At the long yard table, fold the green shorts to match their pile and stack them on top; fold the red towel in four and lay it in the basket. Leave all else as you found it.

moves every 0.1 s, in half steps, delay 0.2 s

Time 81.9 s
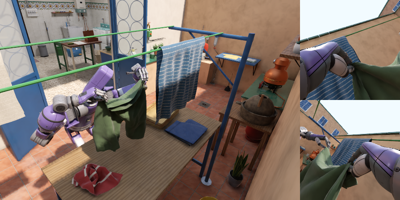C530 R441621463576557532552418522000t515549620i521559626m502555625r488551622e352674443 L493616521528547416486588545000t518455621i521441626m505447624r487449621e487672618

R462500522501502497500 L474500534
R462500522501502497500 L473500532498500501500
R463498519 L473500532497500499500
R463498519501500497500 L475500533497500499500
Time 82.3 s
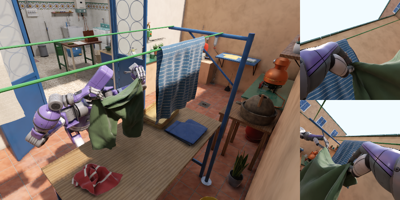C530 R434621467578555531551417521000t515549620i521559626m502555625r488551622e345676443 L487616527528545415486589543000t518455621i521441626m505447624r487449621e485674624

R466500518501502497500 L476500530497500499500
R472500515 L478500525
R480500509502500499500 L486500517
R487500506 L492500512498500501500
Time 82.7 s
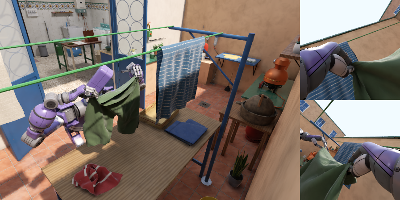C530 R426621471579553530550415519000t515549620i521559626m502555625r488551622e338678443 L482616534529543414487590541000t518455621i521441626m505447624r487449621e483675629

hold
hold
hold
hold
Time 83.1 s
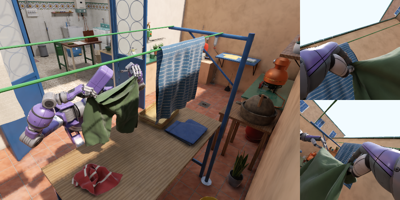C530 R424621472579553531549415519000t515549620i521559626m502555625r488551622e335679444 L480616536528543414486591540000t518455621i521441626m505447624r487449621e482676631

hold
hold
hold
hold
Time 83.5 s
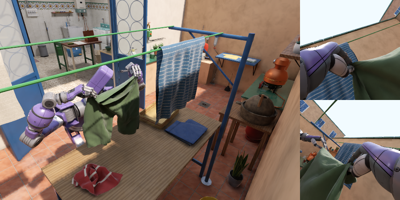C530 R424621472579553531549415519000t515549620i521559626m502555625r488551622e336679444 L480616536528543414486590540000t518455621i521441626m505447624r487449621e482676631

hold
hold
hold
hold
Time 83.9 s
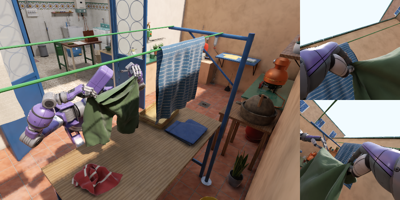C530 R424621472579553531549415519000t515549620i521559626m502555625r488551622e336679444 L480616536528543414486590540000t518455621i521441626m505447624r487449621e482676631

hold
hold
hold
hold
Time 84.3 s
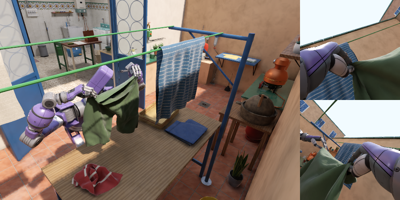C530 R424621472579553531549415519000t515549620i521559626m502555625r488551622e336679444 L480616536528543414486590540000t518455621i521441626m505447624r487449621e482676631

hold
hold
hold
hold
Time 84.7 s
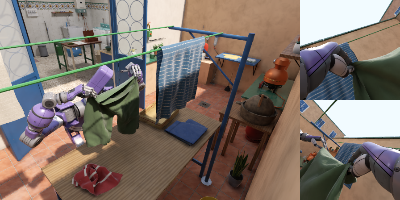C530 R424621472579553531549415519000t515549620i521559626m502555625r488551622e336679444 L480616536528543414486590540000t518455621i521441626m505447624r487449621e482676631

hold
hold
hold
hold
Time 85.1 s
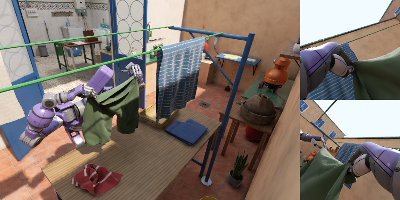C530 R424621472579553531549415519000t515549620i521559626m502555625r488551622e336679444 L480616536528543414486590540000t518455621i521441626m505447624r487449621e482676631

hold
hold
hold
hold
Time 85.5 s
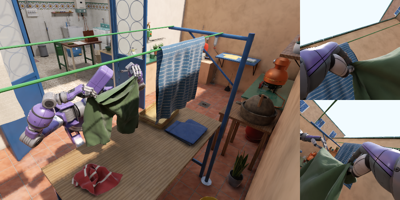C530 R424621472579553531549415519000t515549620i521559626m502555625r488551622e336679444 L480616536528543414486590540000t518455621i521441626m505447624r487449621e482676631

hold
hold
hold
hold
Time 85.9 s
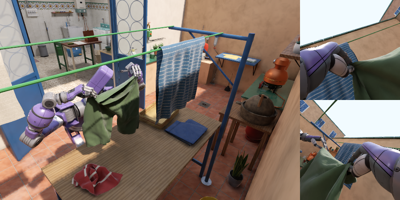C530 R424621472579553531549415519000t515549620i521559626m502555625r488551622e336679444 L480616536528543414486590540000t518455621i521441626m505447624r487449621e482676631

hold
hold
hold
hold
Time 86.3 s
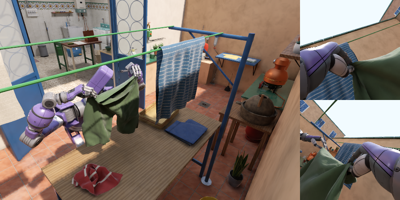C530 R424621472579553531549415519000t515549620i521559626m502555625r488551622e336679444 L480616536528543414486590540000t518455621i521441626m505447624r487449621e482676631

hold
hold
hold
hold
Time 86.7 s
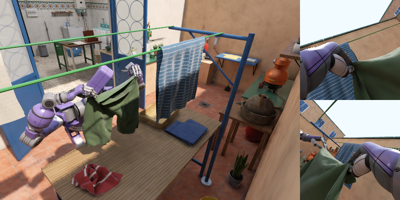C530 R424621472579553531549415519000t515549620i521559626m502555625r488551622e336679444 L480616536528543414486590540000t518455621i521441626m505447624r487449621e482676631

hold
hold
hold
hold
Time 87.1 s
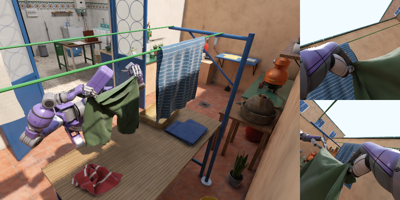C530 R424621472579553531549415519000t515549620i521559626m502555625r488551622e336679444 L480616536528543414486590540000t518455621i521441626m505447624r487449621e482676631

hold
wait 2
B498500500
B491500500
B479500500
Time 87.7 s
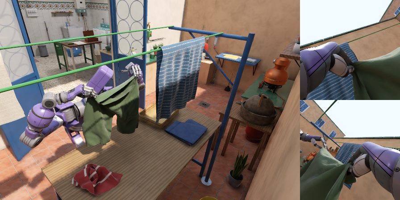C530 R424621472579553531549415519000t515549620i521559626m502555625r488551622e336679444 L480616536528543414486590540000t518455621i521441626m505447624r487449621e482676631

B465500500
B454500500
B446500499
B439500499
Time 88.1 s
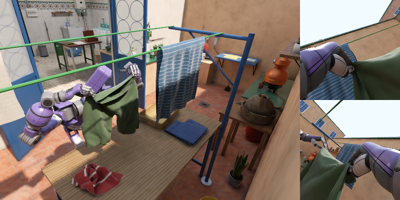C530 R418621477579553531550415519000t515549620i521559626m502555625r488551622e330679449 L475616541528543414486590541000t518455621i521441626m505447624r487449621e475676637

B437500500
B437500500
B443500500
B449500499
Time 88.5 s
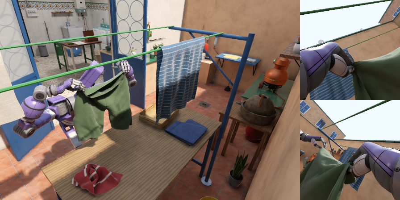C530 R399621494579553531549415519000t515549620i521559626m502555625r488551622e310679466 L455616558528543414486590540000t518455621i521441626m505447624r487449621e457676653

B458500500
B470500500
B484500500
hold
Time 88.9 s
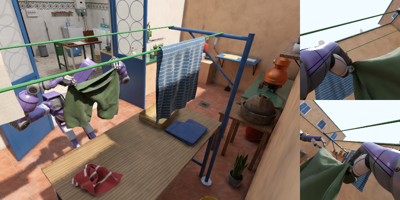C530 R381621509579553530549415519000t515549620i521559626m502555625r488551622e293679481 L438616573528542414487591540000t518455621i521441626m505447624r487449621e440676668

hold
hold
hold
hold
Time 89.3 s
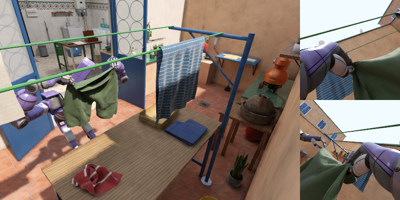C530 R379621511579553531550415519000t515549620i521559626m502555625r488551622e290679484 L436616575528543414486590540000t518455621i521441626m505447624r487449621e437676671

hold
hold
hold
hold
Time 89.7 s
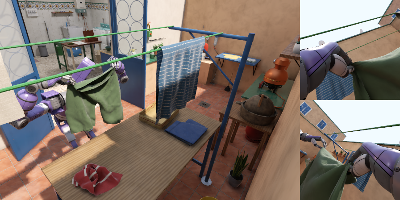C530 R379621512579553531549415519000t515549620i521559626m502555625r488551622e291679483 L436616575528543414486590540000t518455621i521441626m505447624r487449621e437676671

hold
L500500500
hold
hold
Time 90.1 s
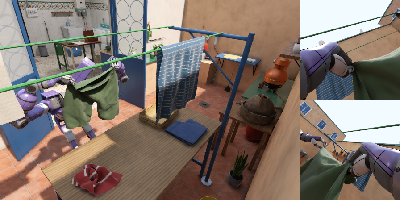C530 R379621512579553531549415519000t515549620i521559626m502555625r488551622e290679483 L435616575528543414486590540000t518455621i521441626m505447624r487449621e437676671

hold
hold
hold
hold
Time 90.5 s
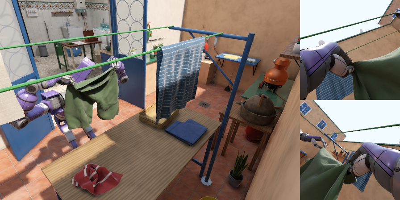C530 R379621512579553531549415519000t515549620i521559626m502555625r488551622e290679483 L435616575528543414486590540000t518455621i521441626m505447624r487449621e437676671

hold
hold
hold
R497506503 L497506503
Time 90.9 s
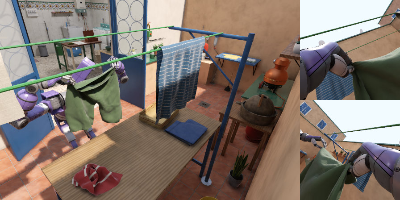C530 R379621512579553531549415519000t515549620i521559626m502555625r488551622e290679483 L435616575528543414486590540000t518455621i521441626m505447624r487449621e437676671

R494514505 L494514507
R489528509499500503500 L490526511503500501500
R485540511499502503500 L486538513504500500500
R482550515498502505500 L484550514505500502500
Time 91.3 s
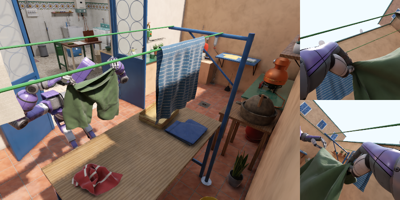C530 R378623512579553531549415519000t515549620i521559626m502555625r488551622e288680484 L435618576528543414486590540000t518455621i521441626m505447624r487449621e436678674

R482558515498502505500 L485558516505500502500
R486562513498502505500 L489560514507500501500
R487564510497502508500 L490562511508502503500
R490562507497500508500 L493562508508502503500
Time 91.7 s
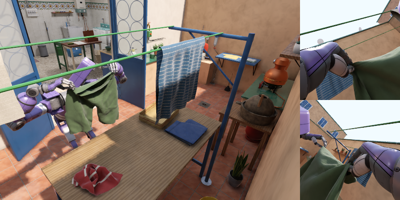C530 R375635515578556528552417519000t515549620i521559626m502555625r488551622e277685487 L432630579528546416485589544000t518455621i521441626m505447624r487449621e429682683

R494564505497500508500 L494564507508500503500
R496564502497502508500 L497566503508500503500
R498562501497502508500 L500564500508500503500
R503564497497502508500 L506566495510500502500
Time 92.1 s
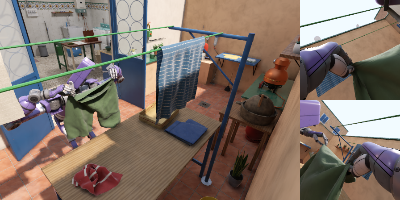C530 R373647517575560527556420520000t515549620i521559626m502555625r488551622e269687491 L430642581527551418484586548000t518455621i521441626m505447624r487449621e422685690

R507564492498502510500 L511564491510500502500e483508512
R514562487496502511500 L516562486511500504500
R517558484496502511500 L519558485511502504500
R517556484496502511500 L523556483512502503500
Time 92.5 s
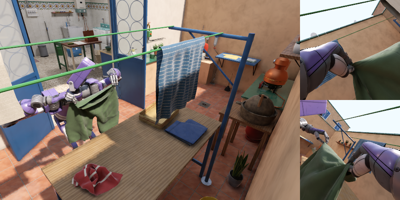C530 R374663516572566524562424521000t515549620i521559626m502555625r488551622e261687496 L431658579526557422482582554000t518455621i521441626m505447624r487449621e415687696

R519556483497502512500 L525558482512500503500
R521554479496502511500 L523558478511498504500
R522552477498504510500 L522558477511498504500
R524550476498504510500e516508486 L524556476510498502500
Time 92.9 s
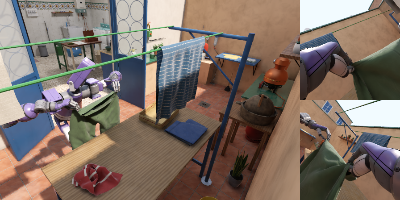C530 R377673513567571522567429522000t515549620i521559626m502555625r488551622e263688495 L436669576524563426481577560000t518455621i521441626m505447624r487449621e416687695

R527548477496502511500 L529554476510498502500
R529544476496502511500 L532550474509498505500
R530546473496502511500 L535548471511498504500
R531542471498502510500 L534544469510496502500
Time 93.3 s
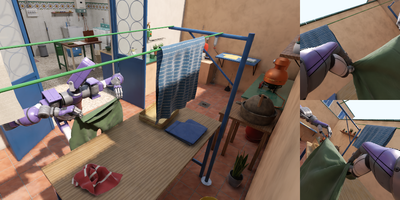C530 R382685508562576519573435522000t515549620i521559626m502555625r488551622e267691492 L441681571523569431478572565000t518455621i521441626m505447624r487449621e420687692

R532538470498502510500 L536544468510496502500
R535536471497502508500 L538542467510496502500
R539534469495502509500 L542538466509494505500
R540534467497502508500 L543536465509494505500
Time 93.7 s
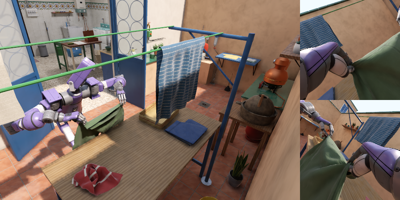C530 R389694502556581517578441523000t515549620i521559626m502555625r488551622e275695488 L449692565522574437475567570000t518455621i521441626m505447624r487449621e427688685

R540530467497502508500e544510486 L543536463510494502500t503469481
R539530465497502508500e547506487 L543534463510494502500
R541526464497504508500 L544530462508496503500r500501500e529504456
R543524463498504510500 L545526460508496503500
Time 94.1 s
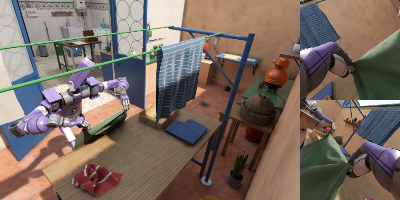C530 R398702495552584515581446523000t515549620i521559626m502555625r488551622e284699485 L458700557522579443470561573000t518455622i521441626m505447624r487449621e435691676

R544522462498504510500 L547522459510494502500
R545520460497504508500 L547524459511494504500
R544520460497504508500 L547522459509494505500
R545516460497504508500 L549518458508496503500
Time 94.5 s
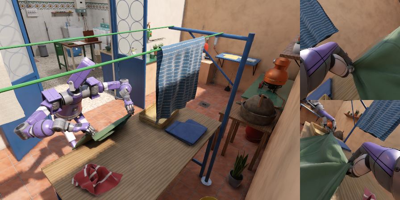C530 R407708487546588513585452522000t515549620i521559626m502555625r488551622e296701483 L467707549522584450466555576000t518455622i521441626m505447624r487450621e441692665

R547514459496504506500 L548518456508496503500
R547514459498506505500 L549516458508494503500e516494444
R545512460498506505500 L547514459508494503500
R540508462496504506500e552486503 L544508460505496502500
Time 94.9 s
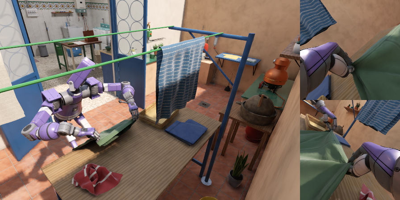C530 R417712478541591510588457521000t515549620i521559626m502555625r488551622e308702482 L478711540521587456462549579000t518455622i521441626m505447624r487450621e446693653

R537506466496504506500 L539508465505496502500
R527504477 L527504477505496502500
R516502486499502503500 L516502486
L508498494
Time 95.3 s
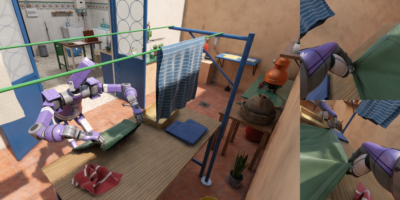C530 R426714470537593508591462519000t515549620i521559626m502555625r488551622e322700483 L488714531520590462458543580000t518455622i521441626m505447624r487450621e449692639

R501498497500502500500
L501500502
hold
hold
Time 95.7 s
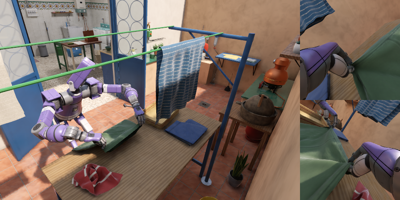C530 R428714469537593507591463518000t515549620i521559626m502555625r488551622e323699483 L489714529520591463457542580000t518455622i521441626m505447624r487450621e449692638

hold
hold
hold
hold
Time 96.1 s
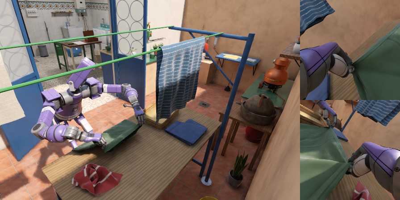C530 R428714468537593507591463518000t515549620i521559626m502555625r488551622e323699483 L489715530520591463457542580000t518455622i521441626m505447624r487450621e449692638

hold
hold
hold
hold
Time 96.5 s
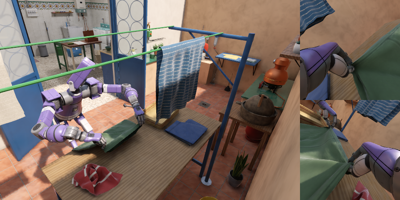C530 R428714468537593507591463518000t515549620i521559626m502555625r488551622e323699483 L489715530520591463457542580000t518455622i521441626m505447624r487450621e449692638

hold
hold
hold
hold
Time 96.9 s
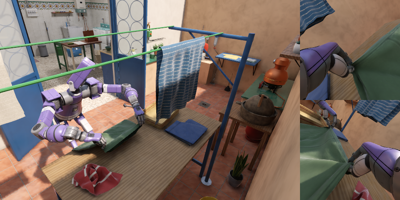C530 R428714468537593507591463518000t515549620i521559626m502555625r488551622e323699483 L489715530520591463457542580000t518455622i521441626m505447624r487450621e449692638

hold
hold
hold
hold
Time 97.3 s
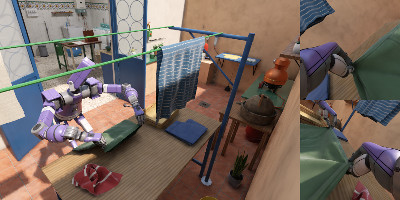C530 R428714468537593507591463518000t515549620i521559626m502555625r488551622e323699483 L489715530520591463457542580000t518455622i521441626m505447624r487450621e449692638

hold
hold
hold
hold
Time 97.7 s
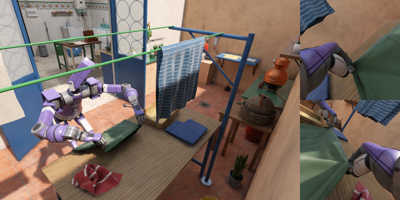C530 R428714468537593507591463518000t515549620i521559626m502555625r488551622e323699483 L489715530520591463457542580000t518455622i521441626m505447624r487450621e449692638

hold
B504500500
B513500500
B525500500
B538500500
B549500500
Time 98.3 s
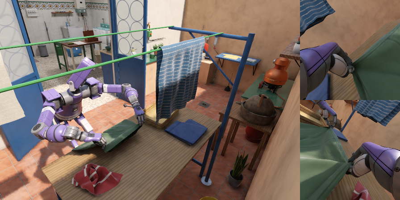C530 R429714468537593507591462518000t515549620i521559626m502555625r488551622e324699482 L490714529520590462458543580000t518455622i521441626m505447624r487450621e450692637

B556500500
B562500500
B565500500
B565500500
